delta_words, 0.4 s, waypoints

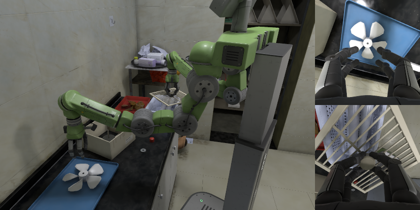R 102 591 1412, 0 100 0, 99 0 -10, 6, tips 20 -10 145, 18 12 145, -18 8 145, -18 -10 145. L -352 619 799, 0 100 0, 8 0 -100, 42, tips 19 29 147, 18 -29 147, -18 -29 147, -18 29 146. Base. Camera 788, 0 43 90, 100 0 0

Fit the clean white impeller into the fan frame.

R down 1 away 1 close 6t495524486i505459468m505464471r506535478 L left 2 down 122 ccw 16 open 1i500500500m500500500r500500500
